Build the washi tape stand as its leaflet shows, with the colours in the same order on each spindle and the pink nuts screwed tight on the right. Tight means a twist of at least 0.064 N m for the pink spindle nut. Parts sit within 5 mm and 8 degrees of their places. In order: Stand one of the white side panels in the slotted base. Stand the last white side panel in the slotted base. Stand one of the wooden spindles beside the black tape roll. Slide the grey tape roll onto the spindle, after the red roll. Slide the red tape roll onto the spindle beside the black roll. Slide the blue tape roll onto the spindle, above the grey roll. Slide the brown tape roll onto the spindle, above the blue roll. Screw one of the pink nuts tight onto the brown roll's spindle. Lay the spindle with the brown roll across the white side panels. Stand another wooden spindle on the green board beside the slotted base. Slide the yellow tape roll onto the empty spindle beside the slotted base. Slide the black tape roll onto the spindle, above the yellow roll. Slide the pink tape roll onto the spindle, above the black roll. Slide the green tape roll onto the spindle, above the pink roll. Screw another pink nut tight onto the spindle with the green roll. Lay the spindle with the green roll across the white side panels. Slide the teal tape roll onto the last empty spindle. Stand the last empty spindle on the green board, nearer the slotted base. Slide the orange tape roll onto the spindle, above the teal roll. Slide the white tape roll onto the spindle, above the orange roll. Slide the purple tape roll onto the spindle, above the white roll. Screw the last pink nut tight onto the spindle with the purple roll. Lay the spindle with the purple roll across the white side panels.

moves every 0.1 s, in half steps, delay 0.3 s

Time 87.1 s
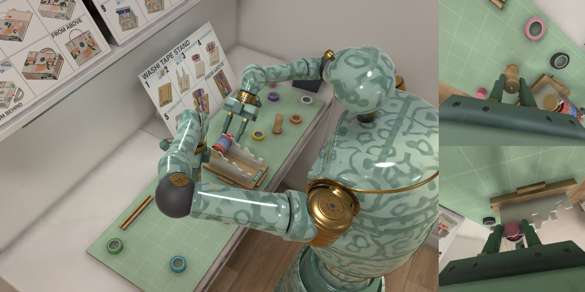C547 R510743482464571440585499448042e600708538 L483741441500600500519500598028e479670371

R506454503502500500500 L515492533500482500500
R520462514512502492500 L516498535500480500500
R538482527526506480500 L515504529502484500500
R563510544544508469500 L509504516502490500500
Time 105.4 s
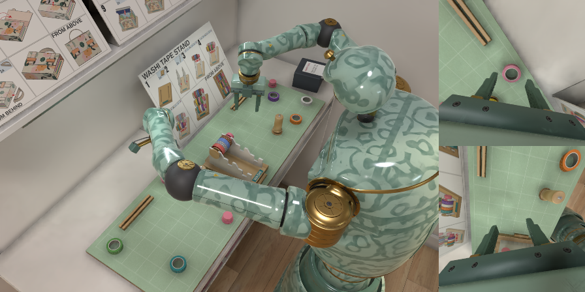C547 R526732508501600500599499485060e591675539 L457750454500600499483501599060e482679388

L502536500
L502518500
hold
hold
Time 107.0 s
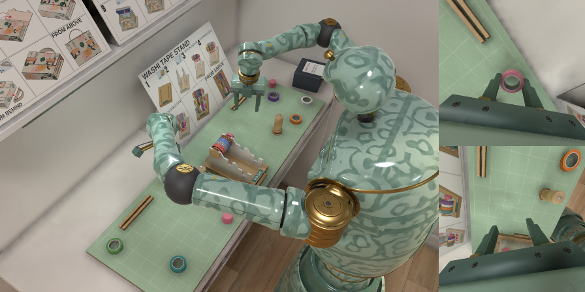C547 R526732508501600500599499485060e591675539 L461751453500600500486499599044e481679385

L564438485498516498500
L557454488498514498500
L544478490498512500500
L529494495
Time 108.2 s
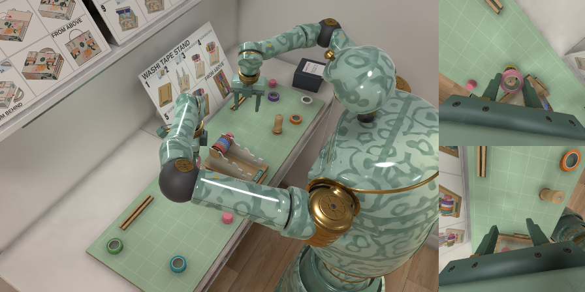C547 R526732508501600500599499485060e591675539 L483734449500600500504500600044e481667378

L502524498
L500524498
L502526500
L502534500
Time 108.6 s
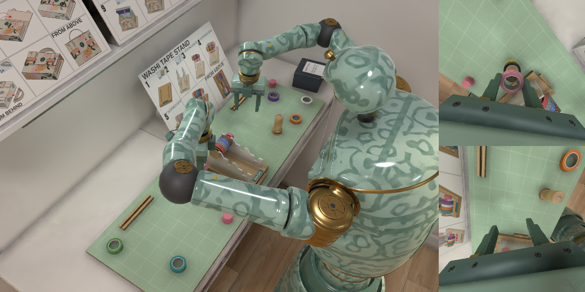C547 R526732508501600500599499485060e591675539 L486740449500600500504500600044e481670379

L500536500
L500532498
L502520498
hold
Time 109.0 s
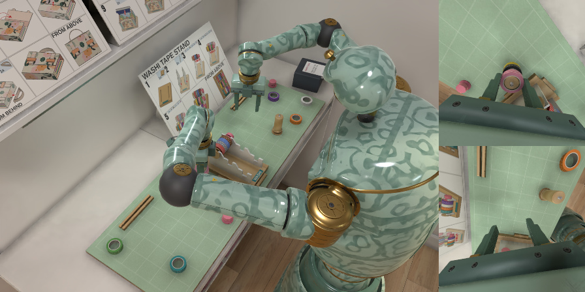C547 R526732508501600500599499485060e591675539 L486747449500600500504500600044e480674380

hold
hold
hold
hold
L500500498500500500516
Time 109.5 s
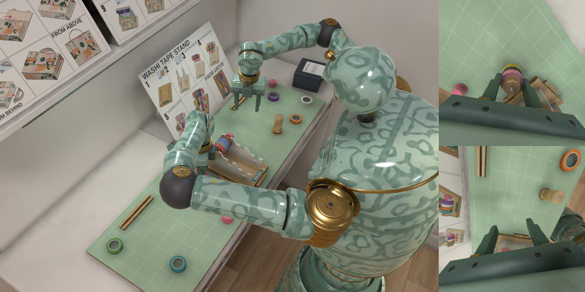C547 R526732508501600500599499485060e591675539 L486749449500600500504500600044e480675380

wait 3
L502496500
L500476500
L498450498500498500500
L479440480500490500500
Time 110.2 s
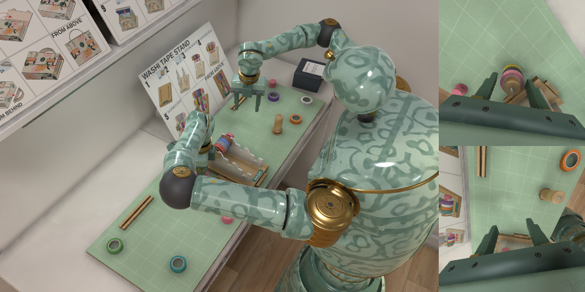C547 R526732508501600500599499485060e591675539 L486749449500600500504500600060e480675380

L457446458500480500500
L437464440500470500500
L425482430500464500500
L422494425498460500500
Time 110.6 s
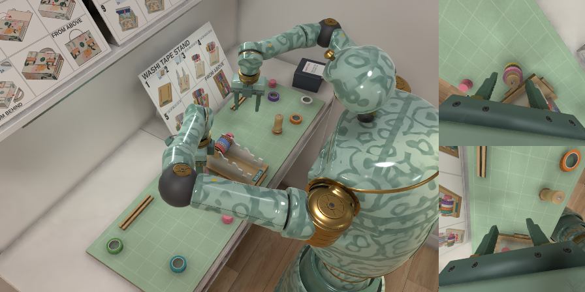C547 R526732508500600500599499485060e591675539 L483739446500600500499500600060e480669374

L422502425498460500500
L422508425500462502500
L422512425500462502500
L420516425498460500500
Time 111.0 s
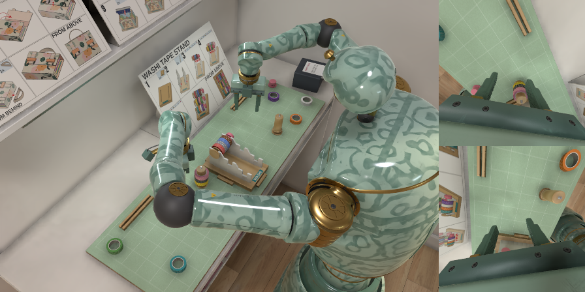C547 R526732508501600500599499485060e591675539 L467736431500600500471500596060e480669359

L422518425498462500500
L422520425500462502500
L424524426500462502500
L423528428500462502500
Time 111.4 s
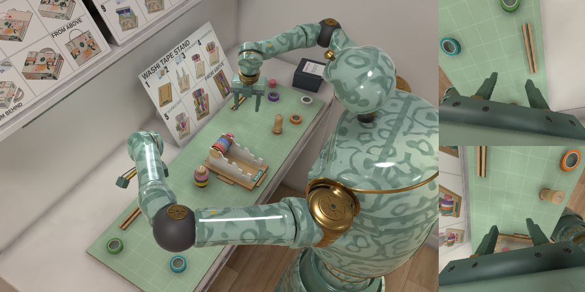C547 R526732508501600500599499485060e591675539 L450739414501600500444501583060e481672349

L425530432500464502500
L441532445500472502500
L462530463500480502500
R502500500 L481518480500490502500
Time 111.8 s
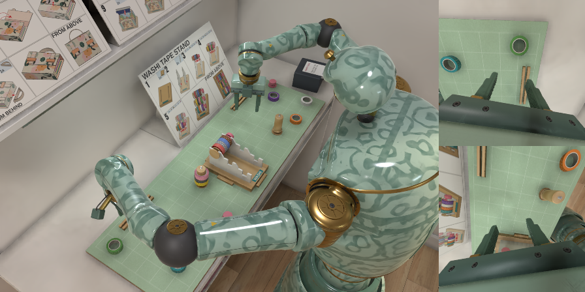C547 R526732508500600500599500485060e591675539 L433745397501600500423500564060e481677346

hold
L500498500
hold
L500502500
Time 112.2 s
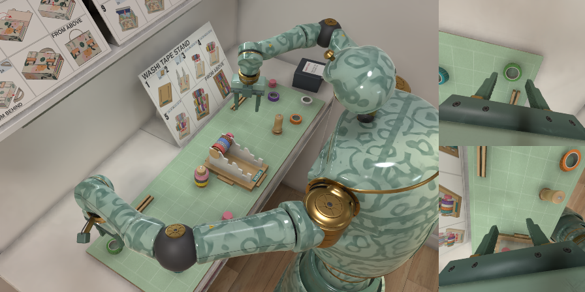C547 R526732508501600500599499485060e591675539 L426750390500600500416500554060e481680346

L500522500
L500544500
L500546500
L502538500500500500500
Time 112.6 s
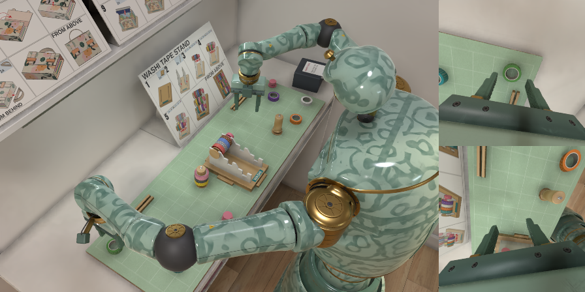C547 R526732508501600500599499485060e591675539 L425751390500600500416500554060e481681346

L502522500
hold
hold
hold
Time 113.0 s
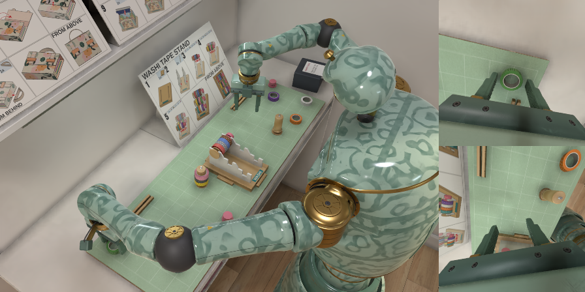C547 R526732508501600500599499485060e591675539 L425760390500600500416500554060e480685348

L500498498500500500460
L502498498500500500460
L502498500500500500460
L500498500500500500490
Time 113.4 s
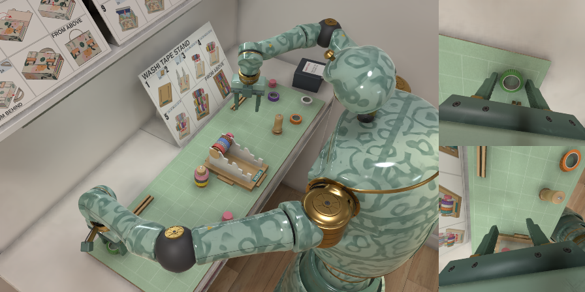C547 R526732508501600500599499485060e591675539 L425760390500600500416500554045e480685348

L502490500500500500490
L505474505500502500490
L518462515500508500500
L537458535500516500500
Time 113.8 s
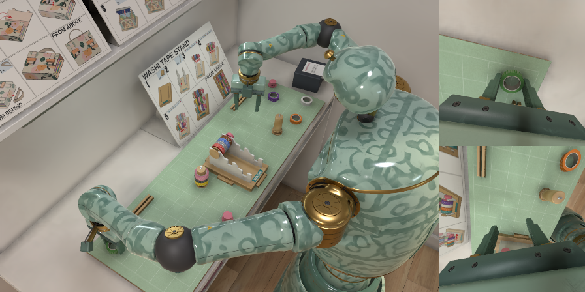C547 R526732508501600500599499485060e591675539 L425760390500600500416500554044e480684348

L553458554500524500500
L564460564500530500500
L567462569500532498500
L569464571500534498500
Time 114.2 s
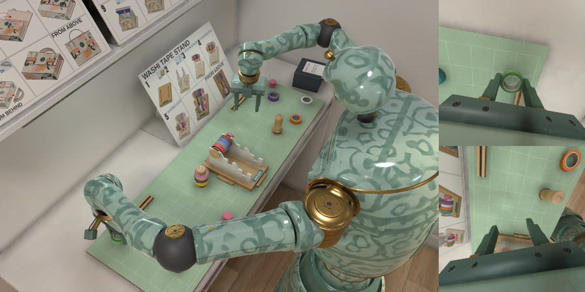C547 R526732508501600500599499485060e591675539 L432751397499600500422500563044e481679346

L571466571500534498500
L573466572500534500500
L571468569500532500500
L571470571500534498500
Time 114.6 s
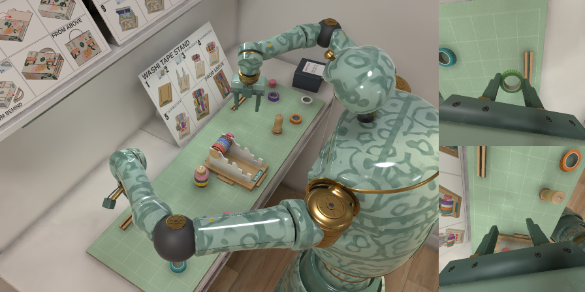C547 R526732508501600500599499485060e591675539 L447744413500600500441500581044e480675351

L570472573500534498500
L573474572500534498500
L573476572500534500500
L571478571502534500500
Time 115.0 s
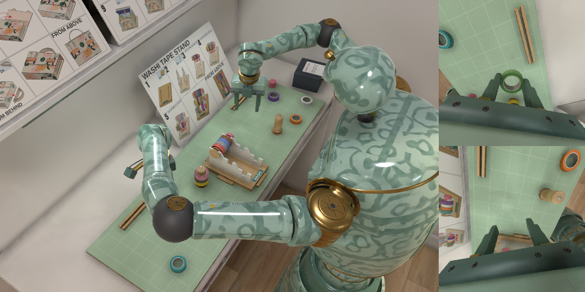C547 R526732508501600500599499485060e591675539 L462737429500600499463500593044e479670360

L564486564502530498500
L549498547500522498500
L529504530500514500500
L514502513
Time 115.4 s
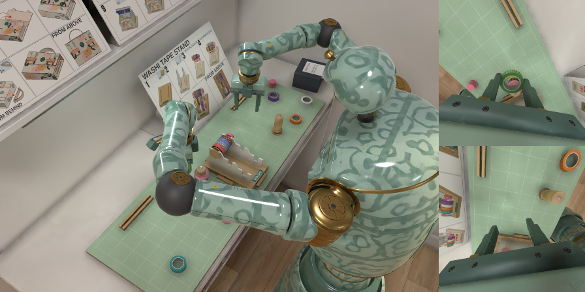C547 R526732508501600500599499485060e591675539 L477733445500600500487500599044e480667373

hold
hold
hold
L500498500
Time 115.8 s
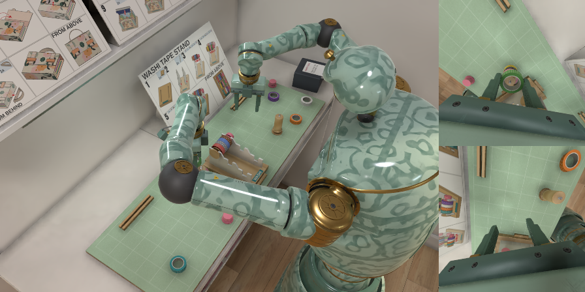C547 R526732508501600500599499485060e591675539 L481734449500600500493500600044e481668378

L502500500
L516504501
L532512502
L530518501
L516522499
L504522499
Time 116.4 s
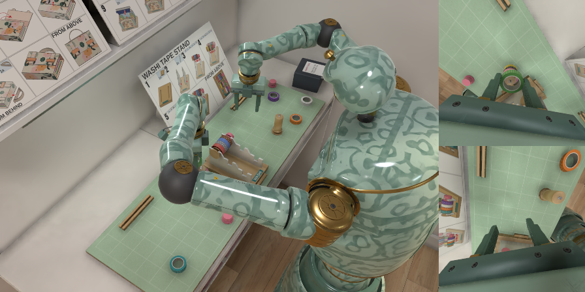C547 R526732508501600500599499485060e591675540 L483734449500600500493500600044e481668378

L500520500
L500518500
L502520498
L502522498
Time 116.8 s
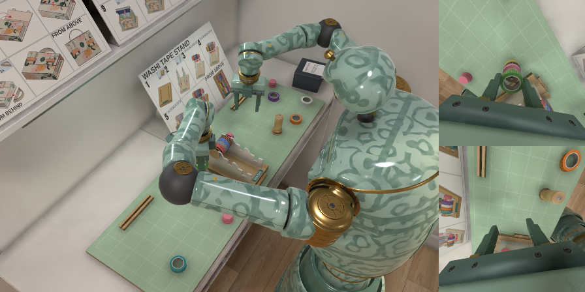C547 R526732508501600500599499485060e591675539 L486739449500600500493500600044e480671379

L500524498
L500516500
hold
hold
